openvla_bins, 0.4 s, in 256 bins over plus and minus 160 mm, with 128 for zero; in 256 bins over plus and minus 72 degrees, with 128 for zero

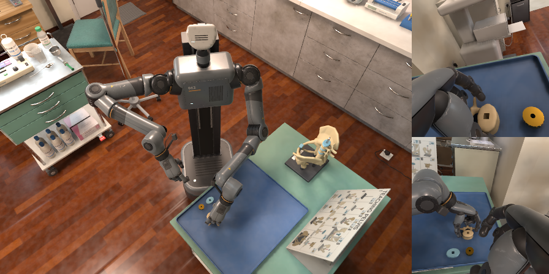R -97 167 1304, 46 35 82, 26 82 -51, 28, tips 17 16 108, 27 77 109, 6 43 74, -13 40 67. L 29 384 1380, -18 43 88, 39 -79 47, 35, tips 17 -11 124, 27 -82 125, 6 -44 75, -13 -40 67. Base. Camera 1389, -3 -57 -82

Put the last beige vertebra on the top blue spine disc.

128 128 128 128 128 128 73 128 128 128 128 128 128 128 128 128 128 128 128 128 131 133 128 128 128 93 128 128 128 128 128 128 128 128 128 128 128 128 128 128 128
